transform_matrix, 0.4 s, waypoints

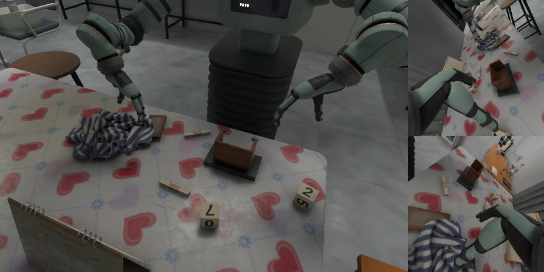R 520 -225 125, -3 -17 -99, 30 94 -17, 81, tips 13 -10 103, 18 89 104, 3 90 105. L 472 201 202, 0 0 -100, -50 87 0, 81, tips 13 10 103, 18 -89 104, 3 -90 105. Base. Camera 963 171 530, -70 -27 -66, -39 92 3
right matrix: -0.953 0.302 -0.029 0.520 0.303 0.938 -0.168 -0.225 -0.023 -0.169 -0.985 0.125; gripper: 0.081; thumb: 0.013 -0.010 0.103; index: 0.018 0.089 0.104; middle: 0.003 0.090 0.105
left matrix: -0.865 -0.502 0.001 0.472 -0.502 0.865 0.000 0.201 -0.001 0.000 -1.000 0.202; gripper: 0.081; thumb: 0.013 0.010 0.103; index: 0.018 -0.089 0.104; middle: 0.003 -0.090 0.105
base: 0.000 0.000 0.000

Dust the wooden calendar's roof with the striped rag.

right matrix: -0.966 0.258 -0.002 0.536 0.258 0.966 0.001 -0.322 0.002 0.000 -1.000 0.162
left matrix: -0.865 -0.502 0.001 0.472 -0.502 0.865 0.000 0.201 -0.001 -0.001 -1.000 0.202
